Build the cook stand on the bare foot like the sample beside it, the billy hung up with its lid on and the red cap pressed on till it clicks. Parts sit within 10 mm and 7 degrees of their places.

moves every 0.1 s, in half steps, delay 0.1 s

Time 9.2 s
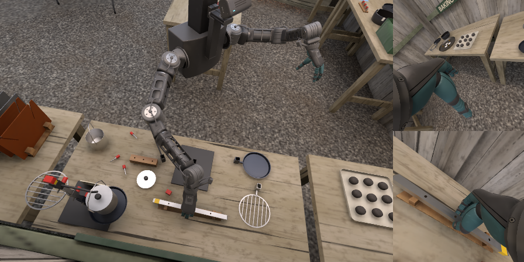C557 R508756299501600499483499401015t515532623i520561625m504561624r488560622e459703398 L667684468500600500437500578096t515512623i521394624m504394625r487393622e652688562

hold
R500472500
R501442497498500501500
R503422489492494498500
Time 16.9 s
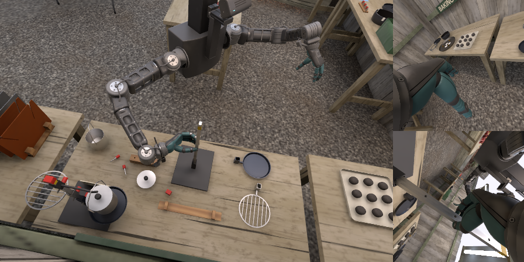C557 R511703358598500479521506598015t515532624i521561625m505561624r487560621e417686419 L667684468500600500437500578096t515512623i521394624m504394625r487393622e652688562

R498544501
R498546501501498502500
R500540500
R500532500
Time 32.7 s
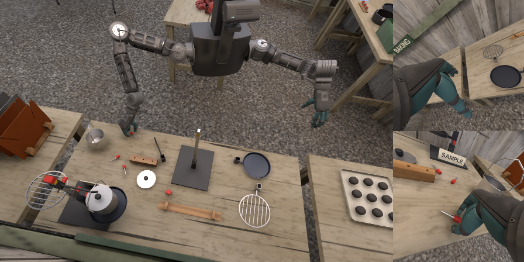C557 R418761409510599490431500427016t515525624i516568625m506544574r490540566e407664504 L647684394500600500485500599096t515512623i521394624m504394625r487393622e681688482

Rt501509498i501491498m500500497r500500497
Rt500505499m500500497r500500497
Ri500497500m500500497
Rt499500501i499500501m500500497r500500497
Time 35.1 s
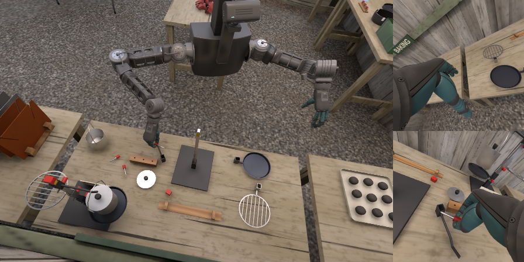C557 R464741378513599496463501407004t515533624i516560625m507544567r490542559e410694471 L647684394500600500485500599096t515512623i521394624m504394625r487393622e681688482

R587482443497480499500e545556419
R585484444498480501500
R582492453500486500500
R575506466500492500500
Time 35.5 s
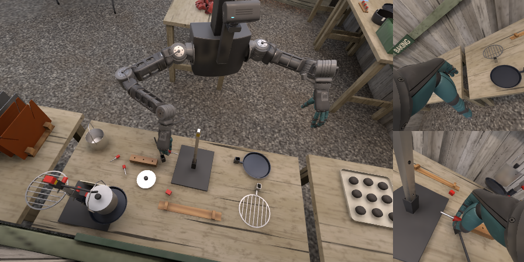C557 R483737366513599497477500403004t515533624i516560625m507544567r490542559e420705454 L647684394500600500485500599096t515512623i521394624m504394625r487393622e681688482

R560514480
R545514489500498500500
R525510495
hold
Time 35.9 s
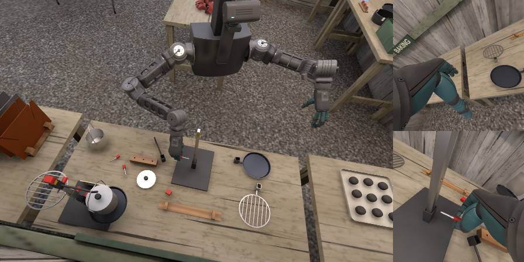C557 R495740362513599498480501402004t515533624i516560625m507544567r490542559e427709447 L647684394500600500485500599096t515512623i521394624m504394625r487393622e681688482

hold
hold
R504494500498502497500
R511490498499502494500
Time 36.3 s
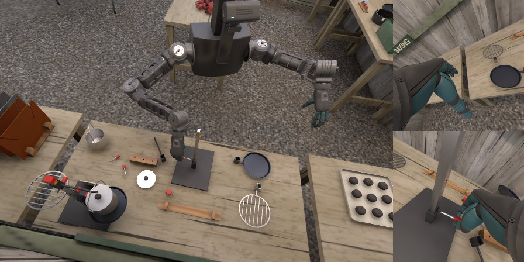C557 R495740361514599498479501402004t515533624i516560625m507544567r490542559e427709447 L647684394500600500485500599096t515512623i521394624m504394625r487393622e681688482

R508492498
R503498498
hold
hold
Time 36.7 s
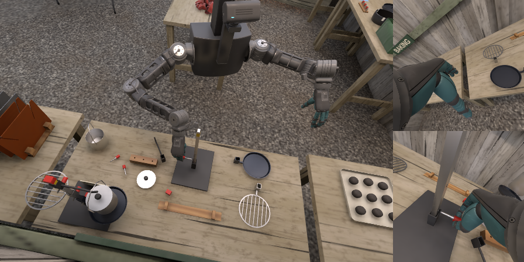C557 R497739361516599497479501402004t515533624i516560625m507544567r490542559e428709447 L647684394500600500485500599096t515512623i521394624m504394625r487393622e681688482

hold
R504498500
R509498499499502498500
R511498498
R510500497
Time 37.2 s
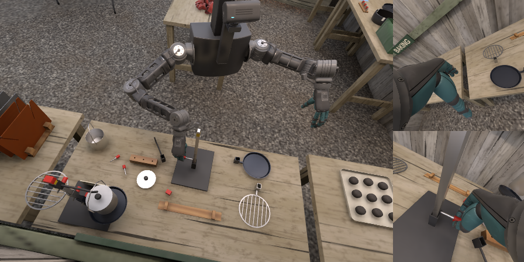C557 R498739361517599497478501402004t515533624i516560625m507544567r490542559e428710446 L647684394500600500485500599096t515512623i521394624m504394625r487393622e681688482

R505500497
R504500500
R506500499
R509500499
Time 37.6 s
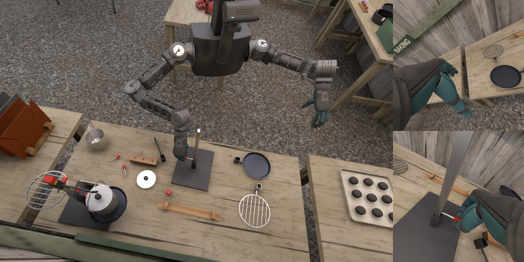C557 R499739360517599497478500403004t515533624i516560625m507544567r490542559e429710445 L647684394500600500485500599096t515512623i521394624m504394625r487393622e681688482

R511500498
R512500497
R512500497
R511500498
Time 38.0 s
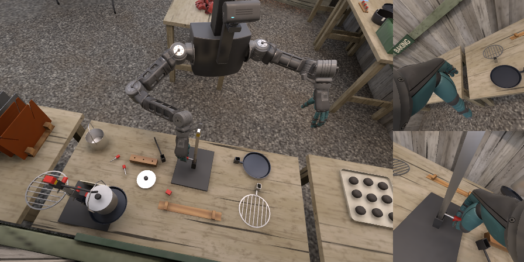C557 R502739360517599497478501402004t515533624i516560625m507544567r490542559e431711444 L647684394500600500485500599096t515512623i521394624m504394625r487393622e681688482

R511500498
R511500498
R512500497
R511500498
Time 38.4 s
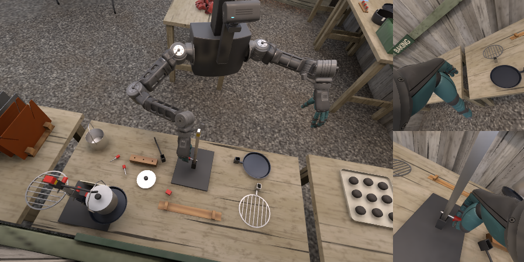C557 R504739359517599497478501402004t515533624i516560625m507544567r490542559e433711442 L647684394500600500485500599096t515512623i521394624m504394625r487393622e681688482

R510500497
R508500498
R508500498
R506500499
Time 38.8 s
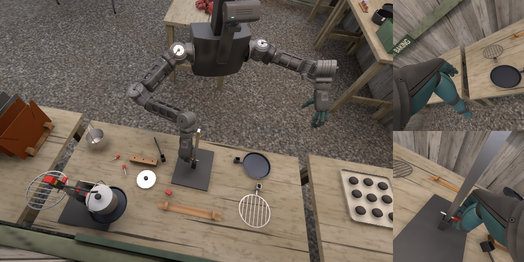C557 R506739359517599497478501403004t515533624i516560625m507544567r490542559e434712441 L647684394500600500485500599096t515512623i521394624m504394625r487393622e681688482

hold
hold
Rt500502500i500498500
Rt501500500i500499500
Rt500498500i500502500
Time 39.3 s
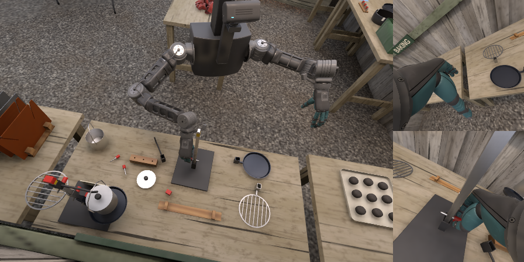C557 R506739359517599497478501403005t515533624i515561625m507544567r490542559e435712441 L647684394500600500485500599096t515512623i521394624m504394625r487393622e681688482

Rt500496500i500504500
Rt500492500i500508500m500500502r500499502
Rm500499503r500499504
Rm500500505r500499505
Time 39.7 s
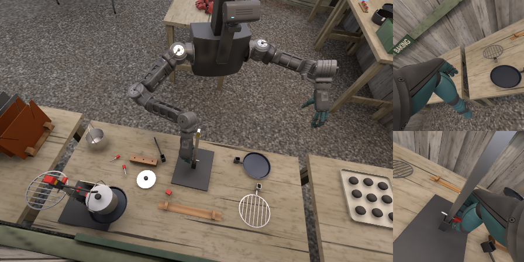C557 R507739359517599497478501402014t515527624i516567625m507544568r490541560e435712441 L647684394500600500485500599096t515512623i521394624m504394625r487393622e681688482

Rt500498500i499502500m500500505r500500504
Rm500500502r500500503
Rm500500502
hold
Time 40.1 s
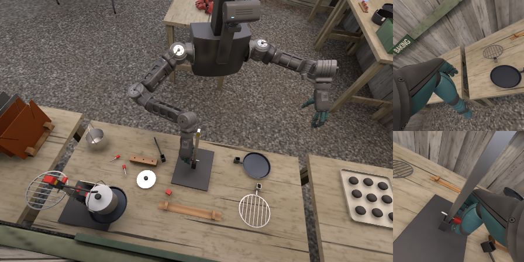C557 R506739359517599497478501402018t515524624i515570625m507543573r490540566e435712441 L647684394500600500485500599096t515512623i521394624m504394625r487393622e681688482

hold
R475492505
R451482515
R454472539
R474464565502498499500
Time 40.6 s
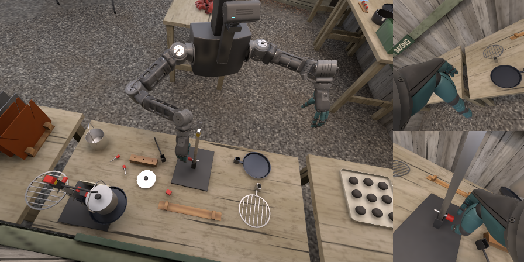C557 R499735363517599497478500403018t515524624i515570625m507543574r490540566e428709446 L647684394500600500485500599096t515512623i521394624m504394625r487393622e681688482

R503464582
R524466591
R528472590
R522474580
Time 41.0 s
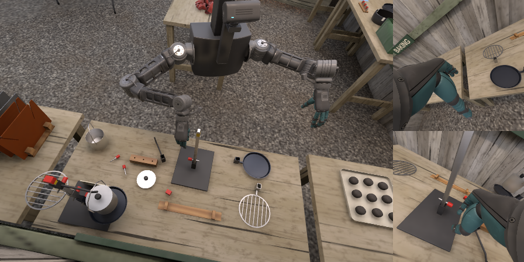C557 R502728382517598497479501402018t515524624i515570625m507543574r490540566e422705451 L647684394500600500485500599096t515512623i521394624m504394625r487393622e681688482

R515482563
R511486545500502500500
R507492524
hold
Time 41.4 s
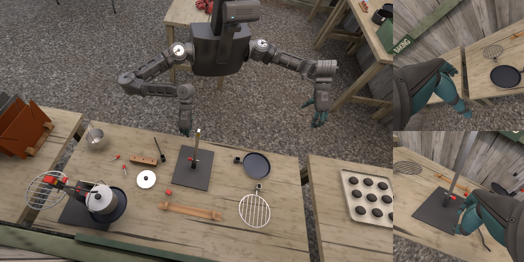C557 R505725392517598496478500403018t515524624i515570625m507543574r490540566e421703453 L647684394500600500485500599096t515512623i521394624m504394625r487393622e681688482

R500500500
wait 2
Rt500496501i501505501m499500504
Rt500485502i500517502m498505523
Rt500473501i506527501m498528544
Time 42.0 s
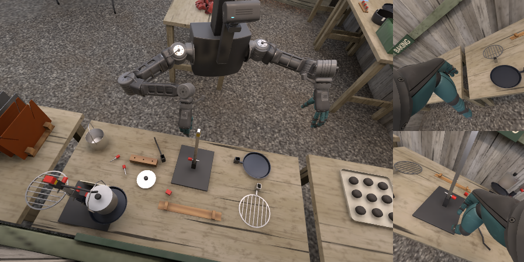C557 R505725392517598497478501403022t514521625i515574626m506543577r490540566e421703453 L647684394500600500485500599096t515512623i521394624m504394625r487393622e681688482

Rt501470498i506525498m501552543
Rt501479497i505515497m502551525
Ri504507498m501535506
Rm500516500
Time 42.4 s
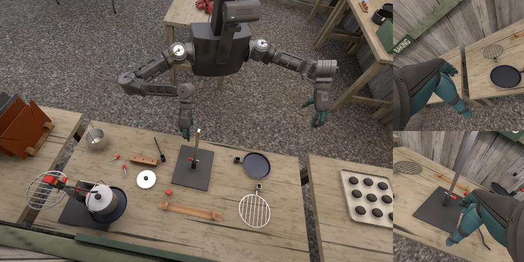C557 R505725392517598497478501403094t515489624i522600626m506595626r490540566e421703453 L647684394500600500485500599096t515512623i521394624m504394625r487393622e681688482

hold
hold
R500492500m500501500e502494499 L500492500e500490500
R500476500e502478499 L500476500e500476500
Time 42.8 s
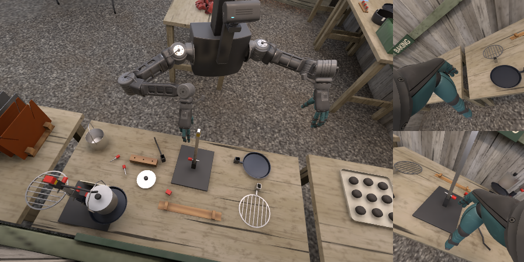C557 R505725392517598497478501403096t515488623i524605624m506606625r490540566e421703452 L647683394500600500485500599096t515512623i521394624m504394625r487393622e681687482

R500460500e502464499 L500460500e499464498
R500450500e502458496 L500450500e498456497
R500458500e502464496 L500456500e498460497
R500466500e502468499 L500466500e499468498
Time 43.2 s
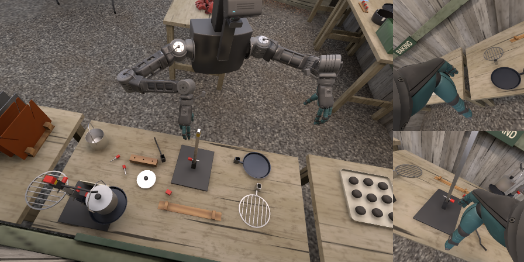C557 R505716392517598497478501403096t515488623i524605624m506606626r490540566e421695452 L647674394500600500485500599096t515512623i521394624m504394625r487393622e681679481

R500466500e500466500 L500468500e500468500
R500468500e500466500 L500468500e501466502
R500470500e500468500 L500470500e500468500
R500470500e500470500 L500470500e500470500
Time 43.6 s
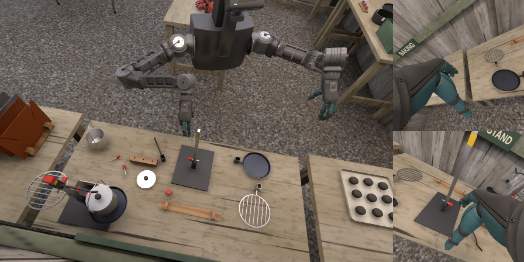C557 R505709392517598497478501403096t515488623i524605624m506606626r490540566e421688452 L647667394500600500485500599096t515512623i521394624m504394625r487393622e681672481

R500470500e500470500 L500472500e500472500
R500472500e501470502 L500472500e500472500
R500482500e499470505 L500482500e503472505
hold
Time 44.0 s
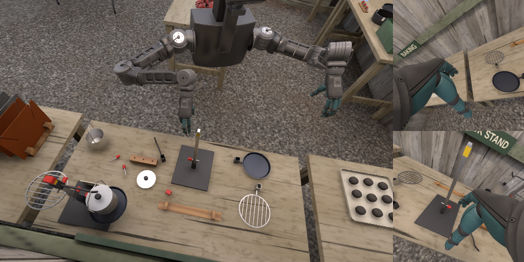C557 R505702392517598497478500403096t515488623i524605624m506606626r490540566e421681452 L647661394500600500485500599096t515512623i521394624m504394625r487393622e681665482

hold
hold
hold
hold
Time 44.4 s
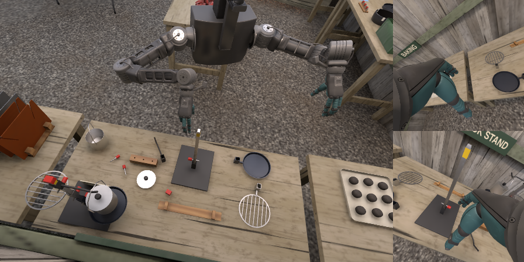C557 R505703392517598497478501403096t515488623i524605624m506606626r490540566e421681453 L647661394500600500485500599096t515512623i521394624m504394625r487393622e681665482

L500498500 B500500505
B500500519
B500500537
B500500550
